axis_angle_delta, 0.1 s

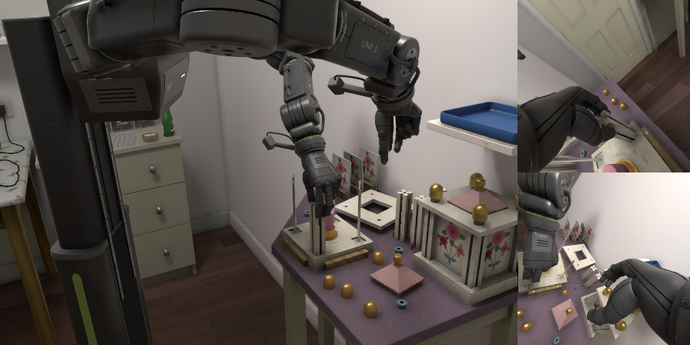R 516 -122 280, 0 0 -100, 43 90 0, 49, tips 12 8 104, 20 70 105, 5 70 105, -8 33 55, -18 32 50. L 394 -41 129, -1 0 -100, -42 91 0, 18, tips 12 -24 104, 20 -54 105, 5 -54 105, -9 -36 47, -18 -35 43. Base. Camera 352 -877 555, -8 92 -37, 100 6 -6

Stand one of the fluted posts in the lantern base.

right position: 0.0 0.0 0.0; thumb: 0.0 0.0 0.0; index: 0.0 0.0 0.0; middle: 0.0 0.0 0.0; ring: 0.0 0.0 0.0; little: 0.0 0.0 0.0
left position: 0.0 0.0 -0.1; gripper: 0.4; thumb: 0.0 0.1 0.0; index: 0.0 0.1 0.0; middle: 0.0 0.1 0.0; ring: 0.0 0.0 0.0; little: 0.1 0.0 0.0
base: 0.0 0.0 0.0
